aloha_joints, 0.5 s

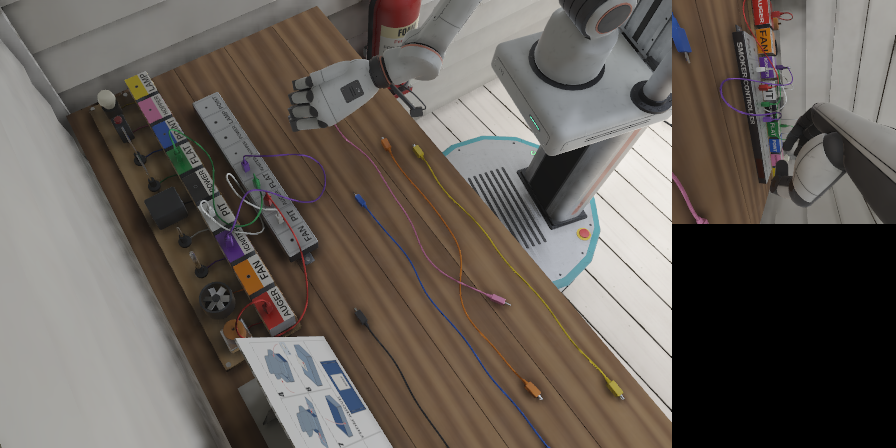R joints 0 19 133 29 -45 -53, 672 -77 125, 47 -61 -64, 85 50 15, 8, tips 24 45 155, 25 88 157, 9 61 105, -14 57 94, -31 55 84. Torso joints 582. Base. Camera 864 703 1119, -15 -44 -89, -94 34 0
[0.001, 0.338, 2.316, 0.510, -0.778, -0.934, 0.06, 0.024, 0.045, 0.155, 0.025, 0.088, 0.157, 0.009, 0.061, 0.105, -0.014, 0.057, 0.094, -0.031, 0.055, 0.084, 0.582, 0.000, 0.000, 0.000]

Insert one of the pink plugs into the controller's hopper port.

[0.033, 0.421, 2.375, 0.796, -0.922, -0.964, 0.06, 0.025, 0.044, 0.155, 0.025, 0.088, 0.156, 0.009, 0.062, 0.106, -0.014, 0.057, 0.093, -0.030, 0.056, 0.084, 0.582, 0.000, 0.000, 0.000]
